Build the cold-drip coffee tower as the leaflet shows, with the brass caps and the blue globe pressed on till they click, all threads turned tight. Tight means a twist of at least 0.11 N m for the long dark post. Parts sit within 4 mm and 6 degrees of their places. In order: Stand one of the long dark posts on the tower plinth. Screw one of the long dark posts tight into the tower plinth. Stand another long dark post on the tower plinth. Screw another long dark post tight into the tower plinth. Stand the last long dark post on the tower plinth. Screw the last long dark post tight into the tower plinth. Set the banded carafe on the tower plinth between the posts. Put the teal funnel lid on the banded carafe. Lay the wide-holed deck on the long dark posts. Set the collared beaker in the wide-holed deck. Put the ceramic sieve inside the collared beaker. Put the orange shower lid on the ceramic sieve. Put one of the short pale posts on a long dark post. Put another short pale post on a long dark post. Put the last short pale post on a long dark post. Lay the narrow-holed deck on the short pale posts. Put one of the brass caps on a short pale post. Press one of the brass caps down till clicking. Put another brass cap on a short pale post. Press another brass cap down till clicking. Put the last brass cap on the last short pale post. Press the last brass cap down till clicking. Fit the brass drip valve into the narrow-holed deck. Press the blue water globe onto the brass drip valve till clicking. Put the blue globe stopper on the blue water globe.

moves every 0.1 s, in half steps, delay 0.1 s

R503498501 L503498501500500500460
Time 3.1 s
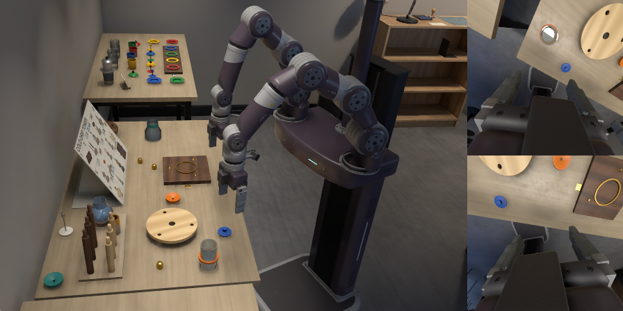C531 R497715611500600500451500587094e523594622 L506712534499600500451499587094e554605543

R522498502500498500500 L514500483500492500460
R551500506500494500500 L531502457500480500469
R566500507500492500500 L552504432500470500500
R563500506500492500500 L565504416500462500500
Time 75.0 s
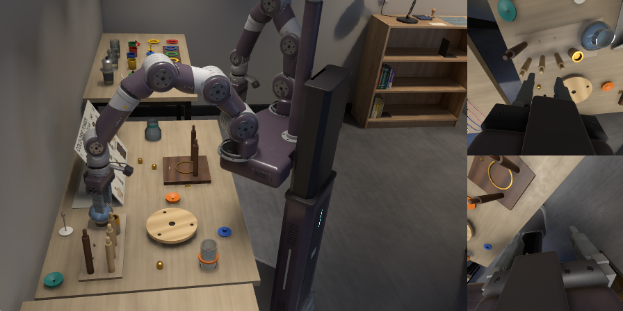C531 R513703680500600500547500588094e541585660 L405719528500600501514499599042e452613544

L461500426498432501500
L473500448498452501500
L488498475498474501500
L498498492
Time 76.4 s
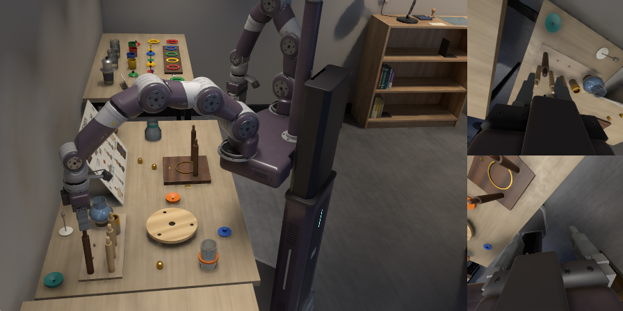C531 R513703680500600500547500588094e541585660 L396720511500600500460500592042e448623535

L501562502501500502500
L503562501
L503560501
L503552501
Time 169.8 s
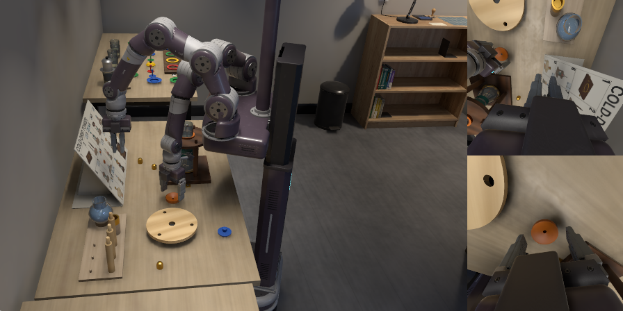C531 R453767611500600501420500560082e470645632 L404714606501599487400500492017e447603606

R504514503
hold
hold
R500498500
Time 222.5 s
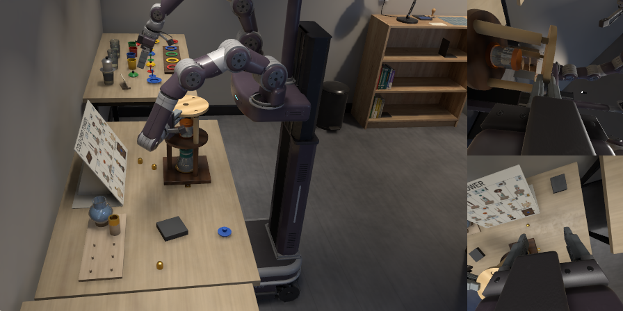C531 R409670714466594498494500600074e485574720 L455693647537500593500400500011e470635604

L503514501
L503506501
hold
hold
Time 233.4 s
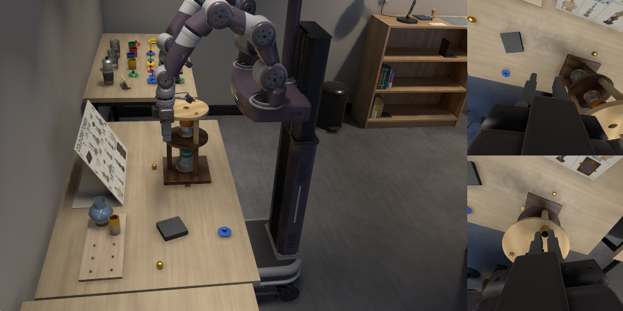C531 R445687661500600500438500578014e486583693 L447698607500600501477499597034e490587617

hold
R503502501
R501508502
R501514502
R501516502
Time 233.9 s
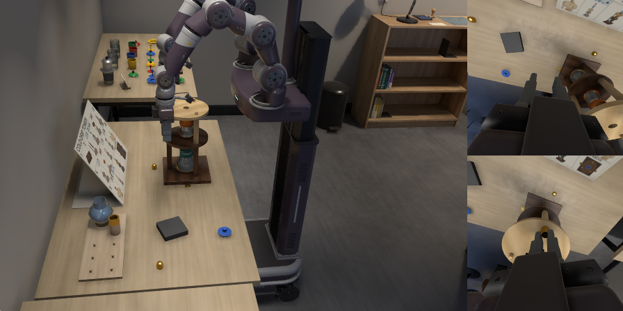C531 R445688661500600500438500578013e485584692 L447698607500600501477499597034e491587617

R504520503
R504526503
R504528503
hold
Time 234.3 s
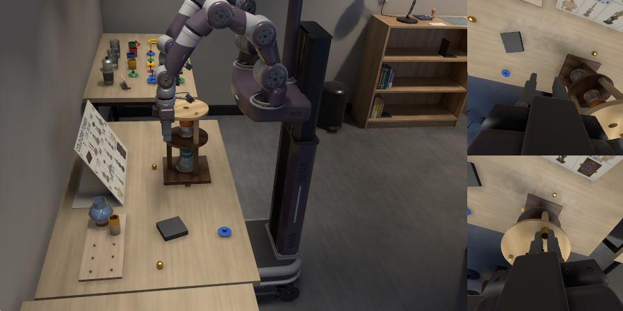C531 R444689661499600500438500578013e484584692 L447698607500600501477499597034e490587617

hold
R503510505
R504492507501502497500 L500502496500498500510
R504472511500506500500 L515514478500494500500
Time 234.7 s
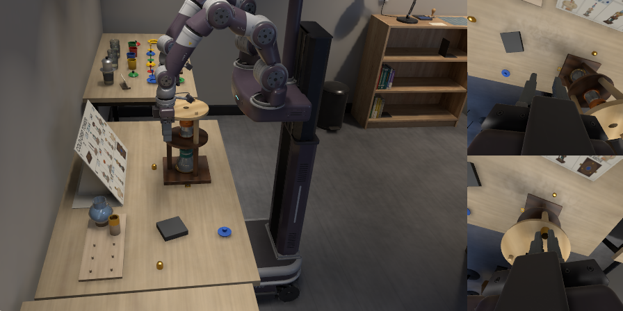C531 R445689661500600500438500578013e485584692 L447698607500600501477499597034e490587617

R507456526498510501500 L536528454500490500500
R514468561500520500500 L552542434500484500500
R517490596500528500500 L560550423498480501500
R515502613500532500500 L562554417498480501500
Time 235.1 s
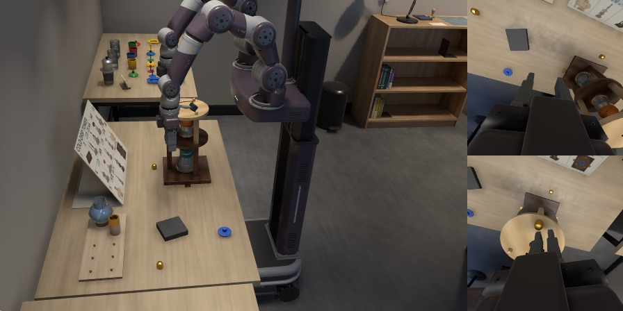C531 R446683668500600500445500583013e488579698 L453704598500600501470499595044e491589611

R515504617500534500500 L561556416497480499500
R516506615502532499500 L559554417497480499500
R516506615502532499500 L561554416498480501500
R517506612502532499500e507488544 L561554416498480501500
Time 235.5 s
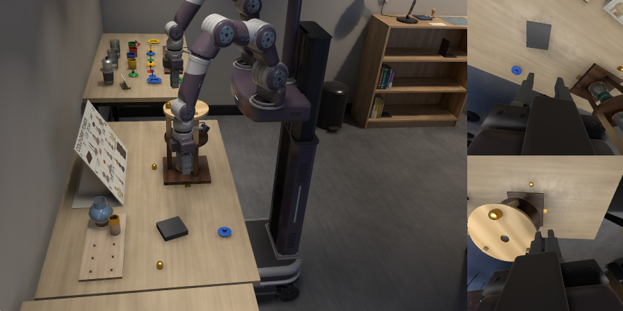C531 R448684693500600499467501594013e492575710 L466716579500600501455499590044e493597596

R518504607503530501500e505490541 L562556415497478499500
R514504586503524501500 L562556415497478499500
R509502561502516499500 L561556416497480499500
R505500534503508498500 L560556414499480498500
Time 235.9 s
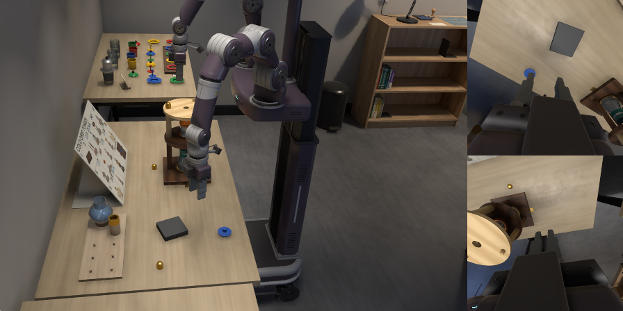C531 R451685714499600498488501599013e494573719 L479729560499600501442499581044e498607581

L560554414497480499500
L561554413497480499500
L561556413497478499500
L560556414497478499500
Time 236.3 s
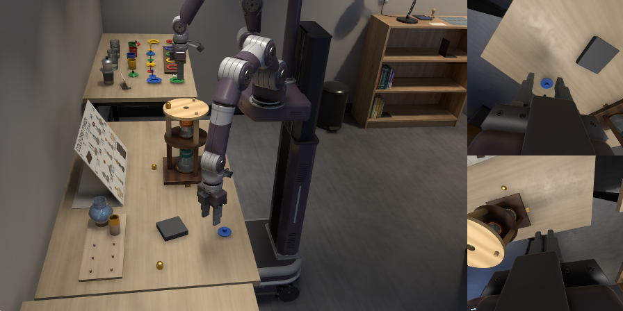C531 R451685718500600500491500600013e493573721 L492741541500600501430499572044e507621567

R502500503 L561554416497480499500
L561552416497480499500
L556550420497482499500
L545540438497484499500
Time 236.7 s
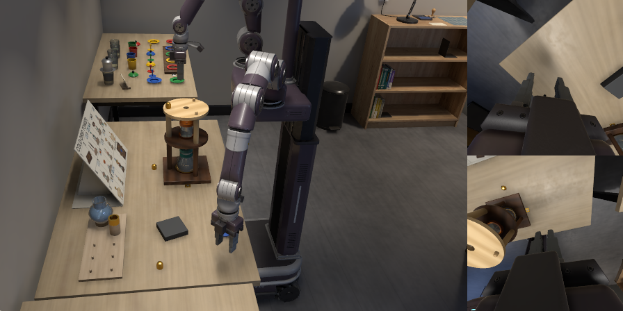C531 R451685718500600500491500600013e493573721 L505754523500600502420499560044e517637558

L531528457497488499500
L517512477
hold
hold
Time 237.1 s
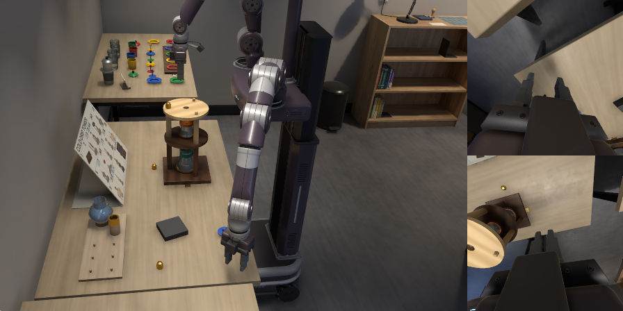C531 R451685718500600500491500600013e493573721 L512760513500600501415499553044e523649555

hold
hold
hold
L499498503
hold
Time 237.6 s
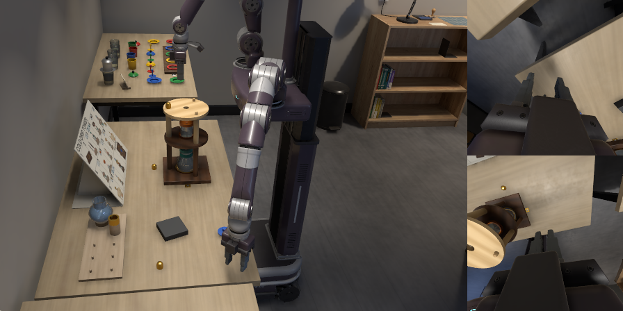C531 R451685718500600500491500600013e493573721 L512760512500600501415500553044e523649555

hold
hold
B501501496
B503504484
B507509467
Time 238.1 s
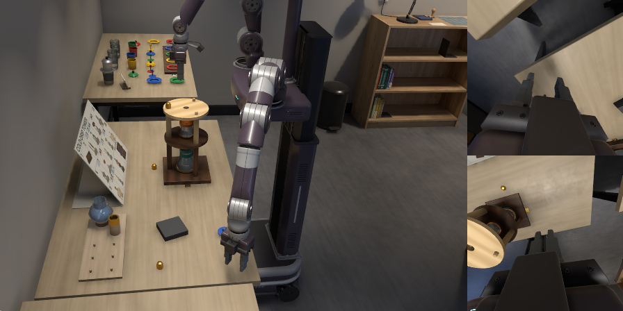C531 R452685718500600500491500600013e493573721 L512760512500600500415500553044e522649555

B510513451
B512516441
L498500501 B513517435
R501500502 B514517436
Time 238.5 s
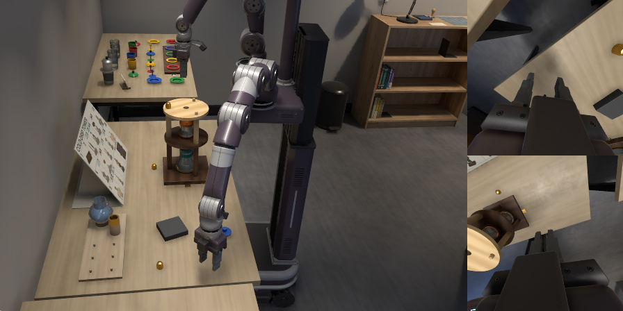C531 R455685725500600500505500600013e497573722 L486760513500600500423500564044e502649554

B513516440
B510513451
B506509466
B503505483
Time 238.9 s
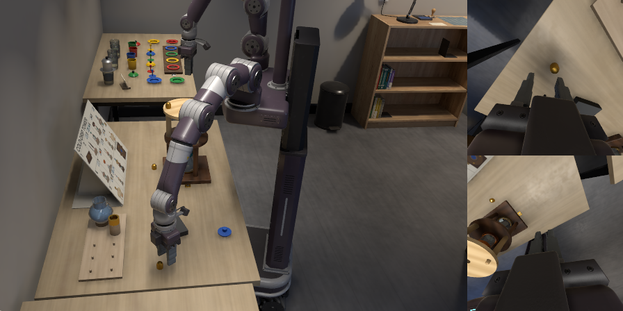C531 R460686733500600500523500597013e501573723 L453761519501600500436500577044e476649556

hold
hold
hold
hold
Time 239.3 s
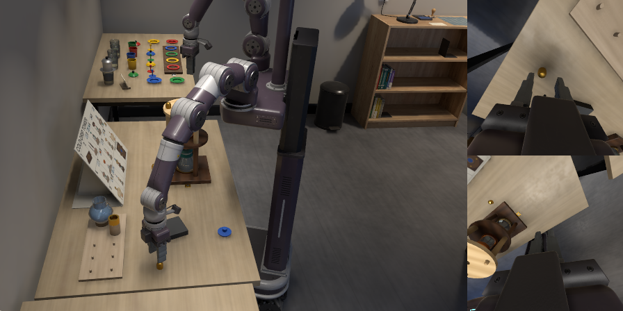C531 R461685735500600500526500597013e502573723 L448760521500600500438500579044e472648557

hold
hold
hold
L509516500
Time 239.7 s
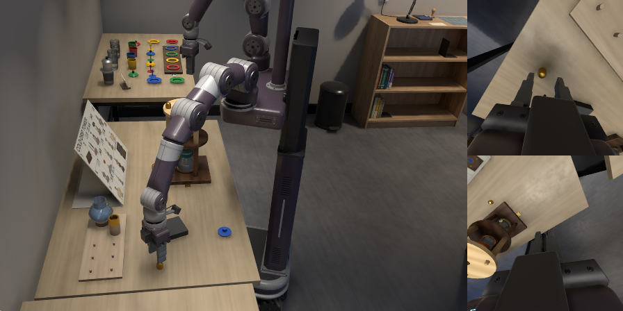C531 R461685735500600500525500597013e501573723 L448760520500600500438500579044e472649557

L514536497498500501500
L511540496
L506536499
L503528501
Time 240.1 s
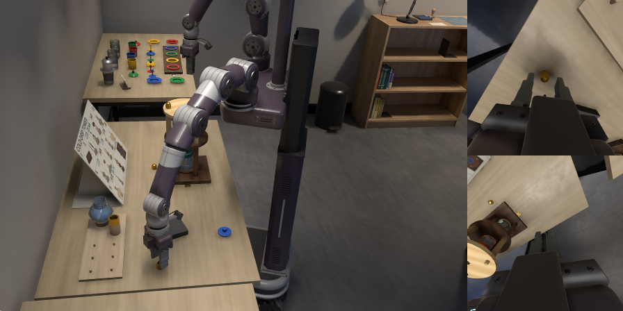C531 R461685735500600500525500597013e501573723 L450767520500600500438500579044e473655557

L501518502500498500467
L500508500
L501502502498500501500
hold
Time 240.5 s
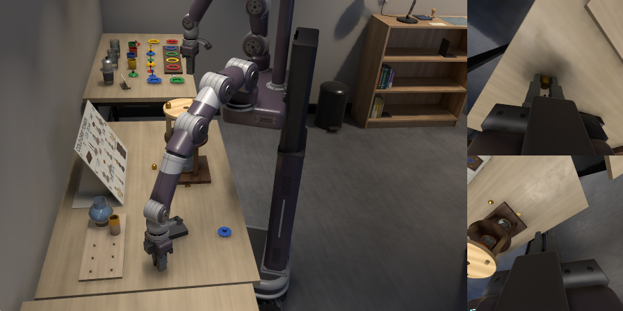C531 R461685735500600500525500597013e501573723 L450771520500600500437500578021e474661558

hold
hold
L502468503
L503434510
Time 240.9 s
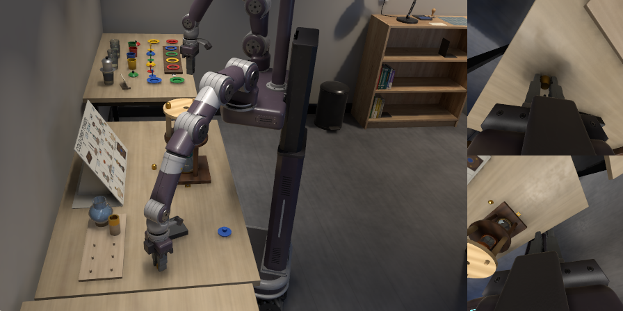C531 R461685735500600500525500597013e501573723 L450771520500600500438500578021e474660558

L505406525
L510394543
L513398559
L513410577
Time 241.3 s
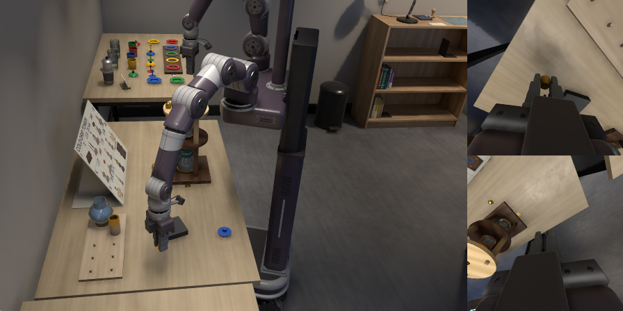C531 R461685735500600500525500597013e501573723 L451751526499600498438501578021e473639558

L516422590
L517430596
L519434599
L520436601
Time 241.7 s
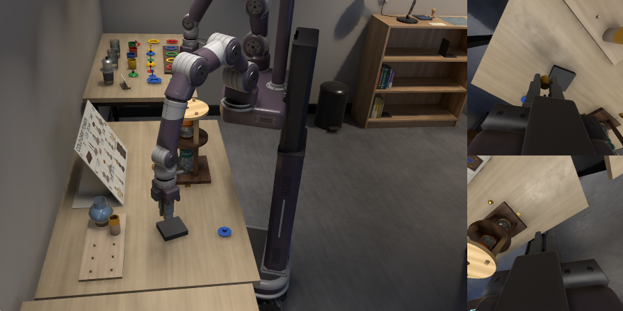C531 R461685735500600500525500597013e501573723 L454737542500600498438501578021e472616567

L520438601
L520440601
L519442604
L520442606
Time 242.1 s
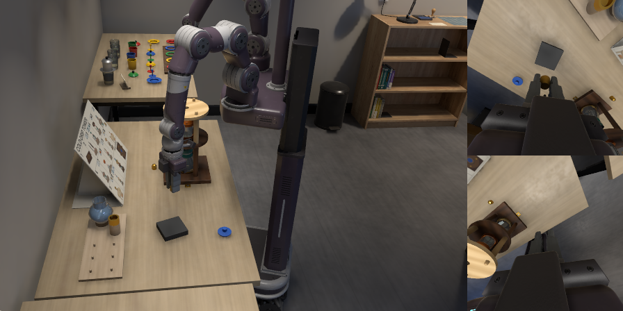C531 R461685735500600500525500597013e501573723 L458722566500600499438501578021e473600580

L522444605
L522446605
L520448606
L520450606
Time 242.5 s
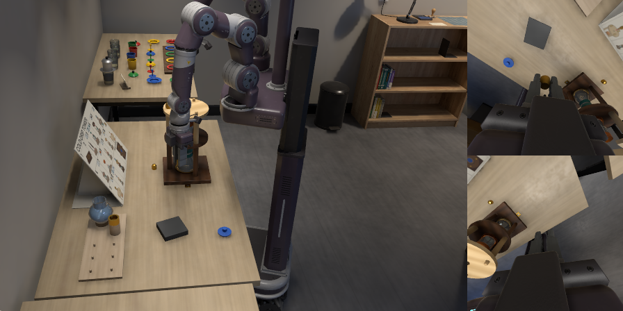C531 R461685735500600500525500597013e501573723 L461710589500600498438501578021e477587597

L520452606
Re502500499 L520452606e527454569
Re503500498 L521454607e530458566
L521456607
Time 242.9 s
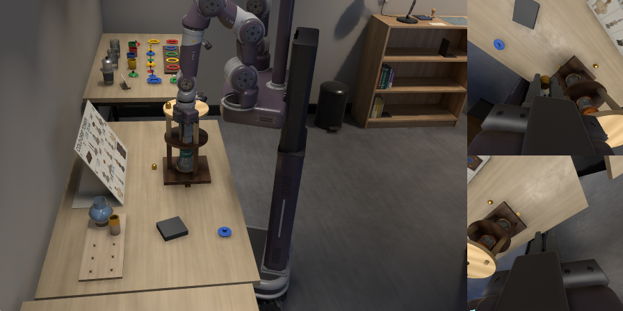C531 R461685735500600500525500597013e501573723 L465700612500600498437501578021e484577614

L521458607
L520458606
L520460606
L520464601
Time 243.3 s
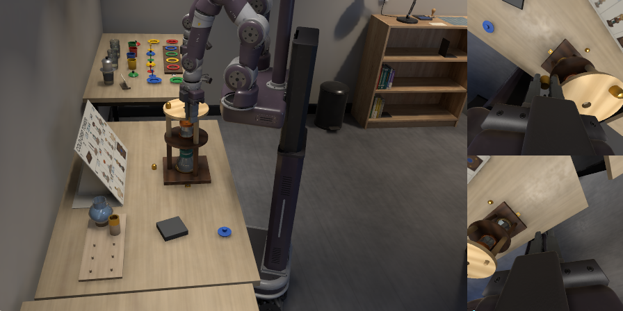C531 R461685735500600500525500597013e502573723 L469691635499600498438501578021e494570626

L517472580
L511480556502500499500
L505488529
hold
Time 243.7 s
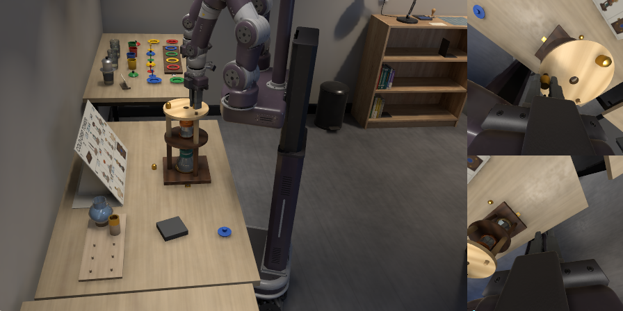C531 R461686735500600500525500597013e502573723 L472686651500600499438501578021e499568630

L503498501
hold
hold
L504500503502500499500
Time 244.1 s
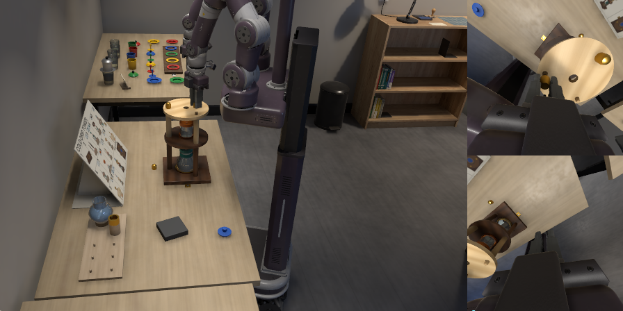C531 R461685735500600500525500597013e502573723 L472685651500600500438500578021e500568631

L505504504
L503512501
L502518499
L502520499
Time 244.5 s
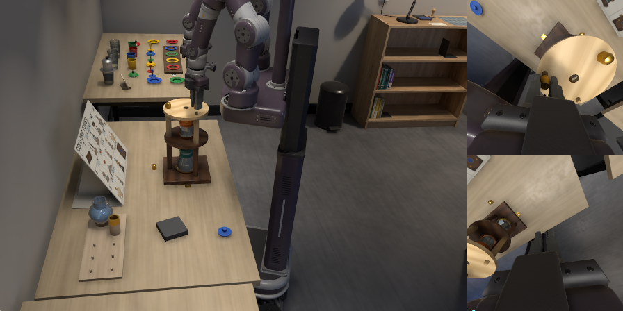C531 R461685735500600500525500597013e502573723 L472688651501600500438500578021e498568632

L502518499
L502518499
L502516499
L502510499
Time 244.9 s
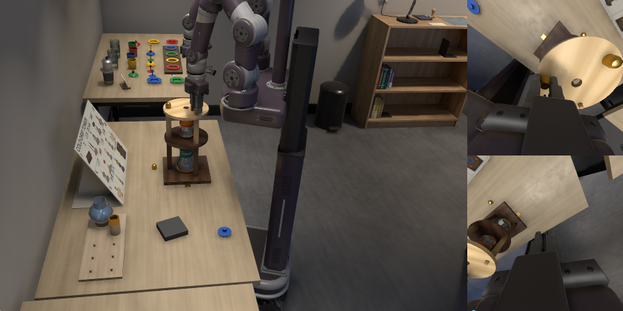C531 R461685735500600500525500597013e502573723 L472692652500600500438500578021e495571634

hold
hold
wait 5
L502500499500500500510
hold
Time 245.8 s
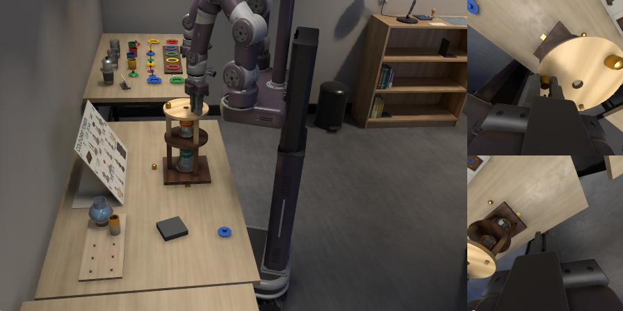C531 R461686735500600500525500597013e502573723 L472693651500600500438500578021e494571635

hold
hold
L502490499
L501478497
L503472496
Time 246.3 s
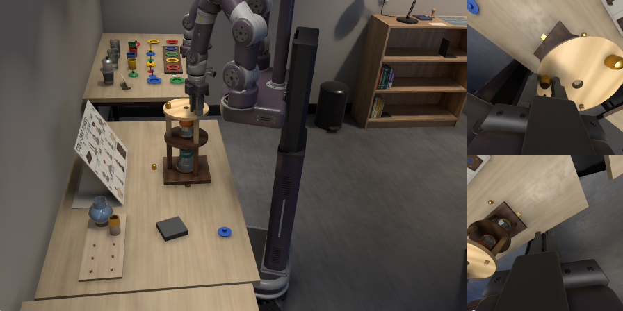C531 R461686735500600500525500597013e502573723 L472692652500600500438500578031e494571635

L503472498
L502480499
hold
L500498500
